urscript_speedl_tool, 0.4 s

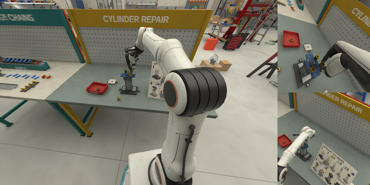R -62 373 673, -3 100 5, -55 -6 83, 4, tips 22 48 176, 23 82 178, 9 64 89, -14 61 79, -31 60 72. Base. Camera 589, 0 69 73, 100 0 0

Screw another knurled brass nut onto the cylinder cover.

speedl(in_tool([0.000, -0.003, 0.031, 0.00, 0.00, 0.00]), a=5)
rq_move(255)
set_thumb([0.000, 0.000, 0.000])
set_index([0.000, 0.000, 0.000])
set_middle([0.000, 0.000, 0.000])
set_ring([0.000, 0.000, 0.000])
set_little([0.000, 0.000, 0.000])
set_base([0.000, 0.000, 0.000])
